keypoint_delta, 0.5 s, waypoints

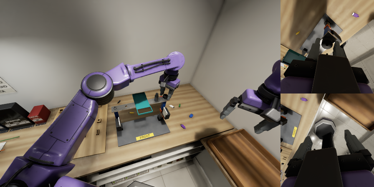R 363 327 197, 0 100 0, 84 0 -55, 94. L 151 416 427, 0 100 0, 71 0 -70, 40. Base. Camera 684, 0 69 73, 100 0 0

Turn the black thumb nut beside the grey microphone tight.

R500500500 L500500499513499568489500436 B500500500
